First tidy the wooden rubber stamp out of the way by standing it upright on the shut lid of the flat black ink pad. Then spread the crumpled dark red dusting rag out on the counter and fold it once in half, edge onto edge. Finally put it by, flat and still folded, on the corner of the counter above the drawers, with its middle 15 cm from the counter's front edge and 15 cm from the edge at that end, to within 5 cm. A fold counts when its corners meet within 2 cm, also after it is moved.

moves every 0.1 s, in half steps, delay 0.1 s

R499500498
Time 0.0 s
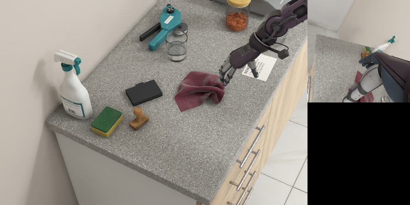C549 R546762498500600500403500476081t513490603i518589604m503590605r489590602l476588586e623681502

hold
Ri501500500r500491501l500498501
Rm501500500r500464495l502480506
Ri502500500m502500500r502446473l505455497
Rr502456456l506448473
Rl503467461
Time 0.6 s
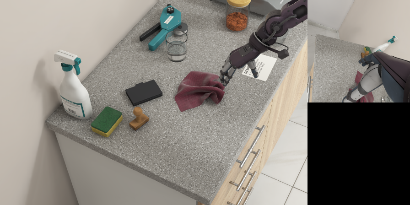C549 R546762499500600500403500476081t513490603i519589604m504590605r489554596l478566591e623681503

Rl502489470
Rl500500486
Rr500501496l501500495
R499498498l500501497
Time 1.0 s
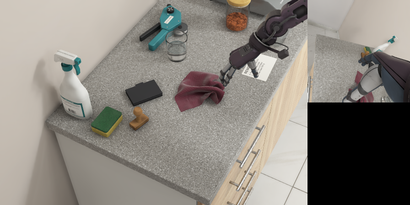C549 R546762499500600500403500476081t513489603i520589604m505590605r491533559l482532553e623681503

R490496502496504506500r500501497l500500499
R476494511490510516500l500500499
R463494520483518526500
R451492532478526533500e511552537
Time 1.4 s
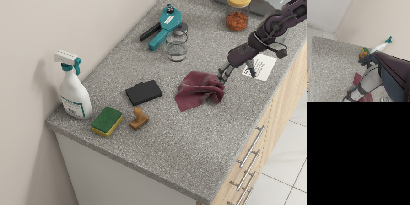C549 R542761500492600495402491481081t513489603i520589604m505590605r491534556l482532550e625686507

R439492544473534537500e507568543
R430498557470540540500e502586547
R424506564468546539500
R421520568467552533500
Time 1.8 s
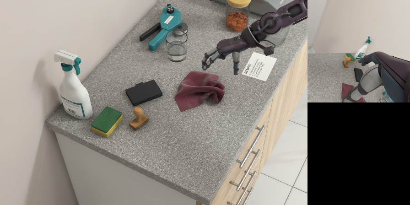C549 R530760509466592482406467507081t513489603i520589604m505590605r491534556l482532550e626697514

R419532562468556526500e462610533
R415546549468554517500e444606522
R412558530469552505500e423598510
R412560506473546495500e411580498
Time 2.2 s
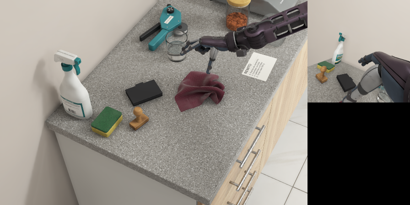C549 R512766522442578479425457550081t513489603i520589604m505590605r491534556l482532550e618720521

R415552483476538487500e403562486
R418540461480530481500e401546473
R426526446484522475500
R439508440488514475500
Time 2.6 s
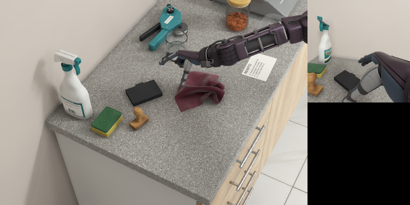C549 R494778520443580481440475576081t513489603i520589604m505590605r491534556l482532550e599734518

R451494439491510476500e424502465
R462484443494506478500e434474467
R472476454497502484500
R481478465499502487500
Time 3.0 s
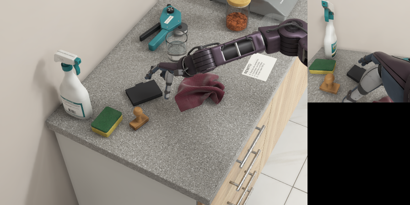C549 R482778507458588478443493582081t513489603i520589604m505590605r491534556l482532550e580733508

R491486476498500492500
R497492488
hold
hold
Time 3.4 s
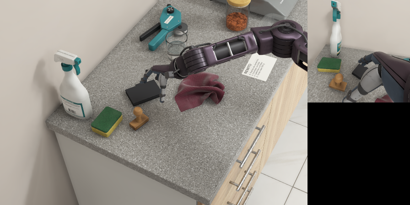C549 R480775503462590478443497582081t513489603i520589604m505590605r491534556l482532550e577732507

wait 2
R503498496
R503496496
R503496496
hold
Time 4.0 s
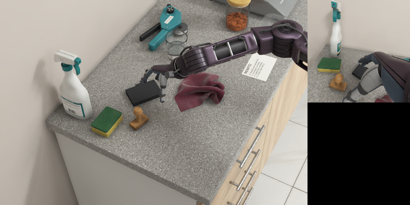C549 R480775503462590478443496582081t513489603i520589604m505590605r491534556l482532550e577732507

hold
R499502498t500501500i500499500m500499500
R489520494501498502500t500512501i500485501m500488500
R476542491502498504500t500511501
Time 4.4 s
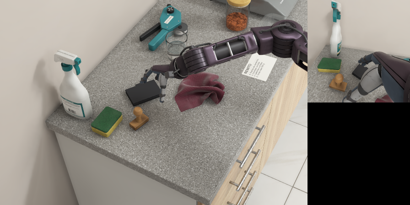C549 R480776503462590477443496582081t513490603i520588605m505589605r491534556l482532550e577732507

R465558487503496505500t500514501i500487500m500488500
R463562487503496505500t500511500i500496500m500489500
R469560486t500506500i500495500m500495500
R475556485t500504500i500497500m500495500
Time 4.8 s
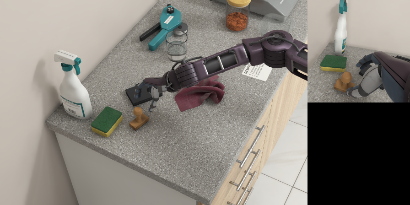C549 R471790500460589478441493580052t513507605i520572605m505572605r491534556l482532550e569738499

R480548485t500509500i500495500m500497500r500500499
R485538487t500501500i500499500m500499500r501500500
R492522493t500510499i500495500m500495499r500500499l500501499
R498506496t500497500i500501500m500500499r500500501l501500500
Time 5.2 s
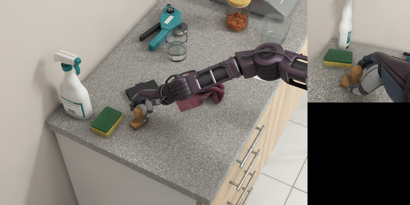C549 R468798498460589478441493580045t513512605i520569605m505570605r492534555l482532550e565742494

Rm500501500
Rl500500501
Rm500501501
hold
Rt500512500i500488500m500488500r500500499
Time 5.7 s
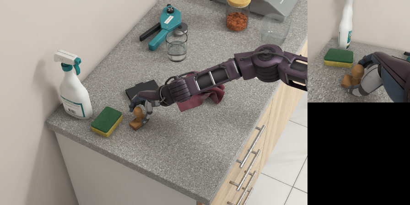C549 R467799498460589478441493580047t513510605i520569605m505570605r492534556l482533550e565743494

hold
Rt500512500i500488500m500487500
Rt500511500i500487500m500487500
Rt500505500i500497500m500496500
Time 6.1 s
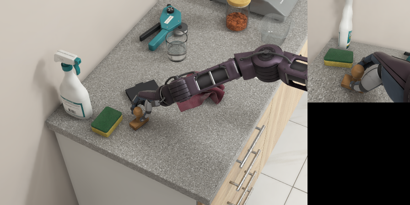C549 R467799498460589478441493580023t513522605i520557606m505557606r492534555l482533550e565743494

Rt500506499i500496499m500497499r500500499l501500499
Rt501511497i499494498m500495498r500500497l501500498
Rt501513496i499492498m500493497
Rl501500498
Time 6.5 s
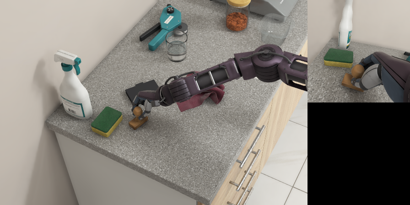C549 R467799498460589478441493580009t513529604i520550605m505551605r492534553l482533549e565743494

Rr500500498l500500498
Rr500500498
Rm499496499r500500498l500500498
Rr500500498
R504482498
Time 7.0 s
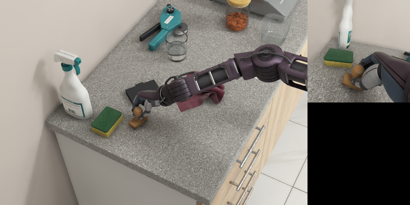C549 R467799498460589478441493580009t513529604i520550605m505550605r492534550l482533546e565743494

R504458498i499494498r500500498l500501498
R506436513500502500500
R510426535500506500500e514466520
R516438563500512500500e516470521
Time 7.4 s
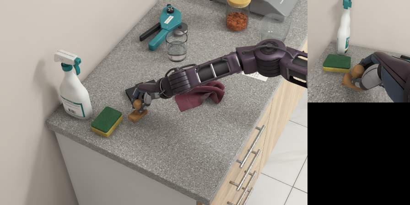C549 R468789500459589478442493581009t513529604i520550605m505550605r492533549l482534544e566740496

R521466587500516500500r500501499l500501499e515486517
R523486602500520500500e512496512
R522496600500520500500
R519506579500516500500
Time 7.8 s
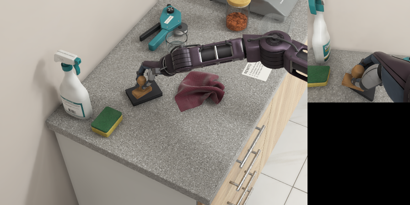C549 R472783520457589483452494588009t513529604i520550605m505550605r492534548l482535543e569736500

R513522547503510501500r499501499
R508526521
R503512505500502500500
hold
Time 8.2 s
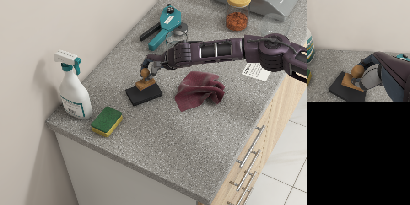C549 R474787529456589487458493590009t513529604i520550605m505550605r491535547l482535543e569738499

hold
hold
hold
R500514500
R498530501
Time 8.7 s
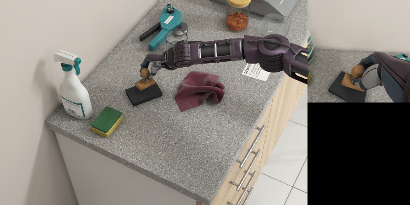C549 R473787529456589486458493591009t513529604i520550605m505550605r491535547l482535543e568739498

R499530498
R502518499
R503512496
R504508498
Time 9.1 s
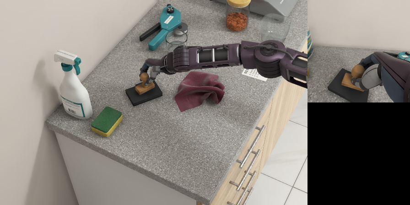C549 R473793530456589486458493591009t513529604i520550605m505550605r491535547l482535543e566742496

R504504498
hold
R503498496
hold
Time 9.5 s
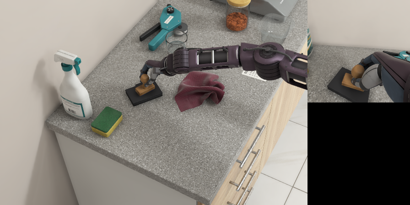C549 R473794530456589486458493591009t513529604i520550605m505550605r491535547l482535543e566743495

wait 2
Rt500505498i499497499m500498499
Rt500499500i500499500m500499500
Rt500498500i500502500m500502500
Rt500496500i500504500m500505500
Rt500490500i500512500m500512500r500500501l500500501
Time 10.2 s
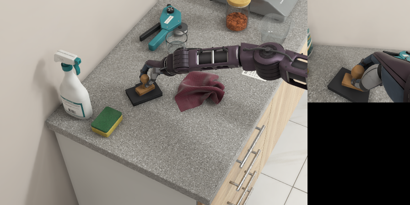C549 R473794530456589486458493591013t512526604i520552605m505552605r491535547l482535543e566743495

Rt500483500i500518500m500518500r500499505l500499503
Rr500499504l500499502
Ri500508500m501508500l501498504
Rr500500502l500500503
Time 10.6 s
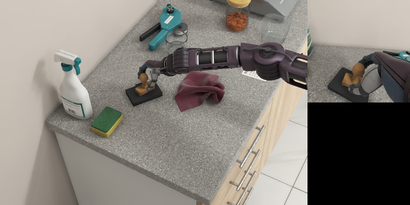C549 R473794530456589486458493591045t512511604i520569605m505569605r491534551l481534545e566743495

hold
Rr500500502l500500501
Rl501500501
R511486499t500497500i500503500m500503500r500500502
R521462503
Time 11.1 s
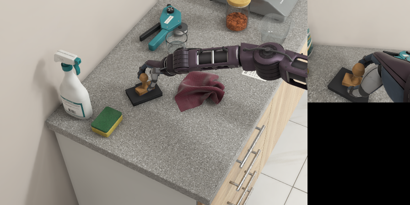C549 R473794530456589486458493591048t512509604i520570605m505569605r491534553l482533549e567742496

R535436508r500500502l500500501
R544414510
R547422507502494499500t500513500i500488500m500488500l500499501
R544454495506484495500
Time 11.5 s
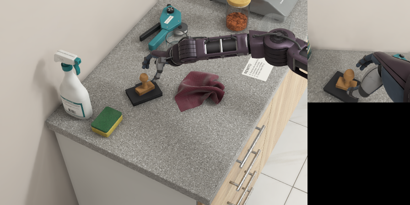C549 R480780532456589487458493590053t512507604i520572605m506572605r491534555l482534550e578734507

R537484485509474491500t500512500i500488500m500488500
R530504479510468489500t500510500i500488500m500488500
R527514478512466488500t500509500i500494500m500496500
R527516478512466488500t500502500i500494499m500495500
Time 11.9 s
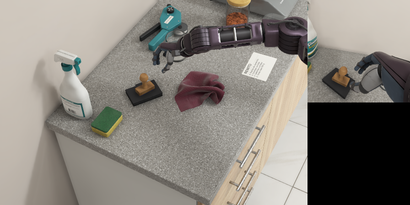C549 R488778529465593485441490580021t512522604i520556606m506556605r491534555l482533550e586733512

R528516476512464488500t500503500m500497500
R528516474512464488500t501501500i500497500m500499500
R528518476512466488500t501506498i499496499m500498499r500500499l501500499
R528518476512466488500t500502500i499500500m500499500r501500500l501500500
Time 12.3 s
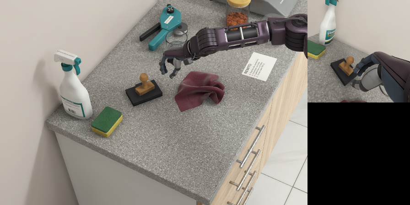C549 R494781524477596487421490561014t513525604i520552605m506553605r491534555l482533550e590733514

R528518476512466488500t500505498i499499499m500496499r500500499l500500499
R528518474512466488500t500499500i500501500m499500500r500500501l500500501
R528518476512466488500t500504499i500497500m500498499r500500499l500500499
R528518476512466488500t501507498i500496499m500497499r500500497l501500498
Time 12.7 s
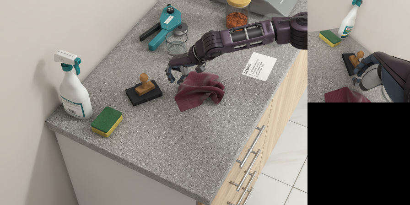C549 R500786520489599492408493538009t513529603i519550604m505551604r492534555l482533550e594733516

R528518474512466488500t501508498i500495499r500500497
R528516474512466488500t500496502i501503501m500502501r500500501l500500501
R520512482509474491500r500500502
R511506490
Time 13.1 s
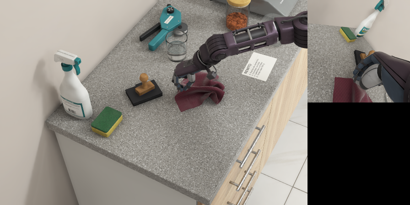C549 R506790515498600499401499514004t513532603i520548605m505549604r492534554l482533549e596733517

R505500496501498497500r500500501
R501498497
hold
R501510497
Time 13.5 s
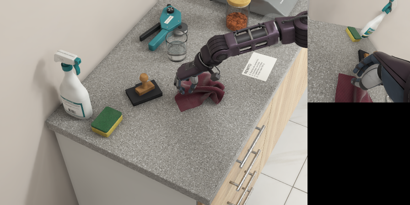C549 R507790515500600500401500511011t513528605i520551605m505551605r492534555l482533550e596733517

R501528497
R501546497
R501558497
R504558498
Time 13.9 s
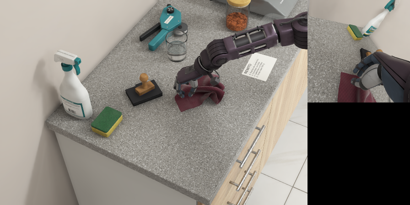C549 R507797515500600500401500511011t513528605i520551605m505551605r492534555l482533550e594735516

R503546496
R503528496
R501510497
hold
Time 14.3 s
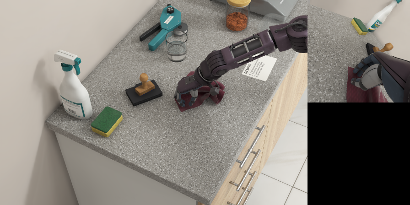C549 R507806515500600500401500511011t513528605i520551605m505551605r492534555l482533550e592736515

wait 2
R501500497
hold
R501502497
R502502495
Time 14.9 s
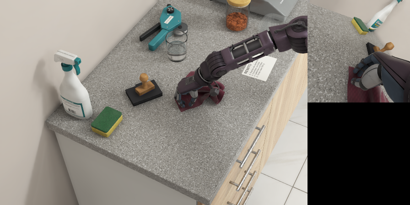C549 R507806515500600500401500511011t513528605i520551605m505551605r492534555l482533550e592736515

R503502479
R504502461500502500500
R504502452
R505502449500504500500
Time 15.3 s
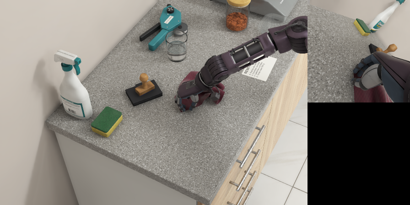C549 R507807510500600500401500512011t513528605i520551605m505551605r492534555l482533550e592736515

R505502449500504500500
R503502450500504500500
R503502450
R505502449500502500500
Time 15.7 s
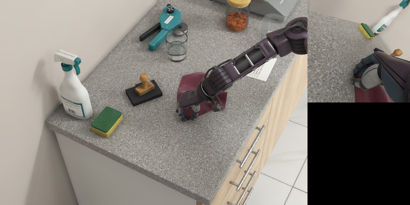C549 R508807499500600500401500515011t513528605i520551605m505551605r492534555l482533550e591737514

R505502449500504500500i499501500
R502502448
R499502445499504498500
R496502440499506498500t500499500
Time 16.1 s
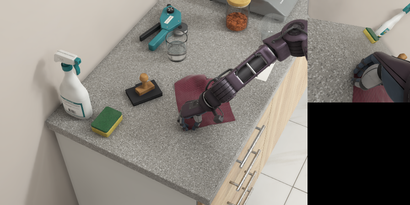C549 R508807487500600500402500518011t513528605i519551605m505551605r492534555l482533550e587738513

R491502425500506500500i501501501
R484502410500508500500i501502501
R481502403500510500500
R482502405502510499500
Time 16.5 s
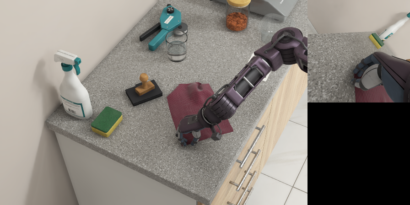C549 R505807470499600500403499524012t513527605i520551606m505551605r492534555l482533550e578742506

R485502421501508497500
R490502441
R495504467500502500500
hold
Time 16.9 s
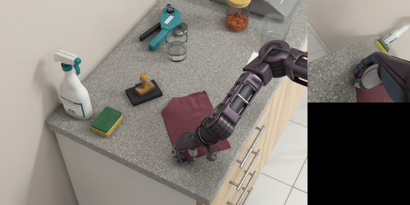C549 R503807457500600500404500528012t513527605i520552605m505551605r492534555l482533550e570745499

hold
Ri501501500
R502500499
R502482499
R502460504
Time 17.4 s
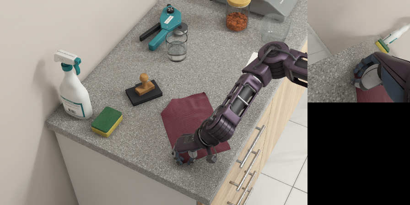C549 R503807457499600500404499528012t513527605i520552605m505551605r492534555l482533550e570746499

R508444516500506500500
R516442534500514500500i499499500
R525458559500524500500
R529476577499530498500
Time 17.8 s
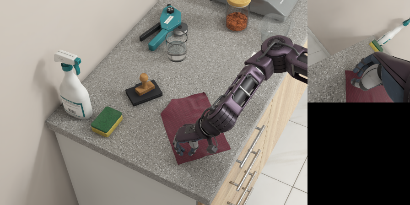C549 R505796462499600500406499535012t513527605i520552605m505551605r492534555l482533550e575741504

R533486584499532498500
R534488586500534500500
R533488584502534499500
R530488579502530499500
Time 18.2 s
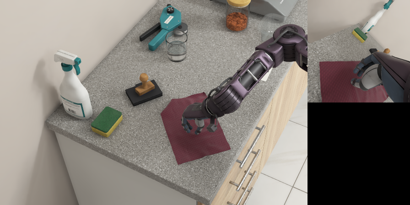C549 R511793479500600499416500554012t513527605i520551605m505551605r492534555l482533550e583738510

R525490563502524499500
R519492546500518500500
R511496524500510500500
R503498505
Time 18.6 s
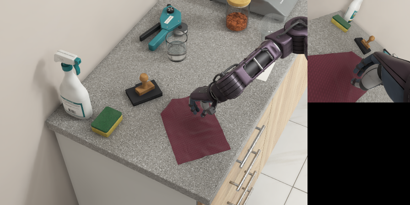C549 R516791493500600500427500569012t513527605i520551605m505551605r492534555l482533550e590736514

hold
hold
hold
hold
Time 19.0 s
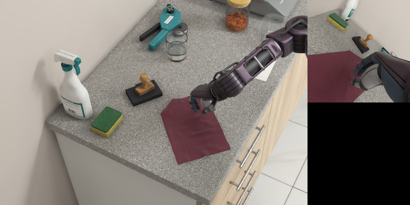C549 R516791494500600500428500570012t513527605i520551605m505551605r492534555l482533550e590735514

R499518498
R497540499
R496556497
R496560497
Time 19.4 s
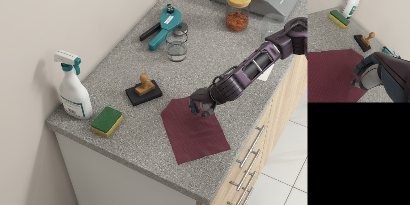C549 R516799494500600500428500570012t513527605i520551605m505551605r492534555l482533550e589737513

R497552499
R499536498
R501518497
hold
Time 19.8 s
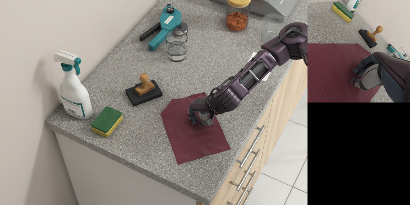C549 R515807494500600500428500570012t513527605i520551605m505551605r492534555l482533550e587740512

R502500499
hold
R500500496500498500500
R486500480500486500500
R472500464500474500500
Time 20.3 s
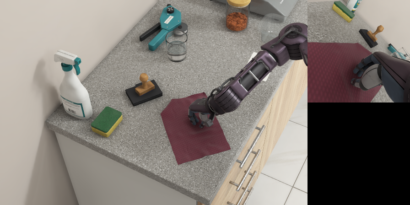C549 R515807493500600500427500568012t513527605i520551605m505551605r492534555l482533550e587740512

R466502456500468500500
R465502454500464500500
R465500453500462500500i501501500
R463500453501464502500
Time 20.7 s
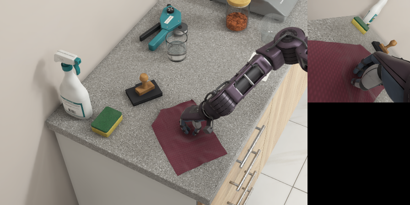C549 R507807483501600500411501545011t513527604i520551605m505551605r492534555l482533550e582742509

R462502452501464502500
R465502453500462500500
R465502453500462500500
R463502453500464500500
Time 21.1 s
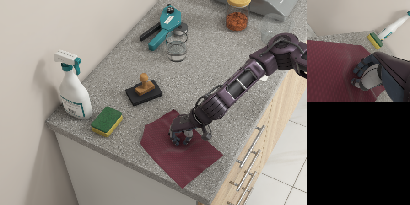C549 R499807474500600500402500519012t512527604i520551605m505551605r492534555l482533550e576744505

R463502453500464500500i500501500
R465502453500464500500
R465502453500464500500
R465502453498464501500
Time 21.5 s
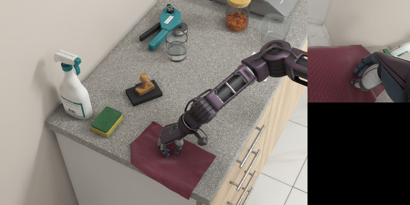C549 R492807465501600500400501496012t512527604i520552605m505551605r492534555l482533550e572745500

R466502456498466501500
R471502463501470502500t501500500
R483502477501482502500
hold
